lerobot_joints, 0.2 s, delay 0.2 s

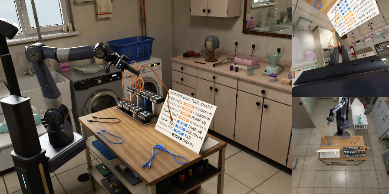R joints 61 -1 87 10 43 -12, 317 -402 508, 48 -62 -61, 79 61 1, 12. Torso joints 531. Base. Camera -859 -1200 935, 78 50 -37, 51 -86 -6
{"j1.pos": 60.5, "j2.pos": -0.8, "j3.pos": 86.7, "j4.pos": 9.7, "j5.pos": 42.7, "j6.pos": -12.0, "grip.pos": 11, "t1.pos": 531.2, "forward.pos": 0.0, "left.pos": 0.0, "turn_left.pos": 0.0}

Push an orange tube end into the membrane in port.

{"j1.pos": 60.5, "j2.pos": -0.8, "j3.pos": 86.7, "j4.pos": 9.8, "j5.pos": 42.6, "j6.pos": -12.0, "grip.pos": 0, "t1.pos": 531.2, "forward.pos": 0.0, "left.pos": 0.0, "turn_left.pos": 0.0}
